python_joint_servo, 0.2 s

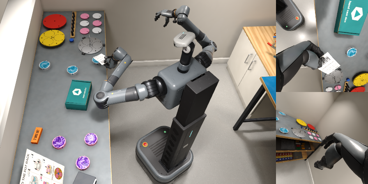R joints 31 60 3 128 63 -83 26, 560 -246 1201, 29 11 -95, 89 33 31, 62, tips 17 7 124, 27 86 125, 6 86 124, -16 86 121. L joints 36 73 -35 136 52 -89 -112, 560 252 1050, 92 12 -37, 38 -1 93, 0, tips 21 -52 117, 25 -64 125, 6 -62 125, -13 -40 67. Torso joints 657. Base. Camera -630 890 2408, 48 -39 -79, -58 -81 5
right.servo_j([0.536, 1.054, 0.060, 2.242, 1.100, -1.448, 0.448])
right.gripper.move(0.062)
right.move_thumb(0.017, 0.007, 0.124)
right.move_index(0.027, 0.086, 0.125)
right.move_middle(0.006, 0.086, 0.124)
right.move_ring(-0.016, 0.086, 0.121)
left.servo_j([0.625, 1.274, -0.614, 2.368, 0.903, -1.554, -1.950])
left.gripper.move(0.000)
left.move_thumb(0.021, -0.052, 0.117)
left.move_index(0.025, -0.064, 0.125)
left.move_middle(0.006, -0.062, 0.125)
left.move_ring(-0.013, -0.040, 0.067)
torso.move(0.657)
base.move(0.000, 0.000, 0.000)

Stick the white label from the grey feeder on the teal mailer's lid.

right.servo_j([0.538, 1.054, 0.057, 2.241, 1.099, -1.449, 0.449])
right.move_index(0.027, 0.087, 0.125)
left.servo_j([0.622, 1.276, -0.613, 2.366, 0.903, -1.550, -1.953])
left.move_thumb(0.022, -0.054, 0.116)
left.move_index(0.025, -0.061, 0.124)
left.move_middle(0.006, -0.061, 0.124)
left.move_ring(-0.013, -0.041, 0.067)
base.move(0.005, 0.000, 0.093)
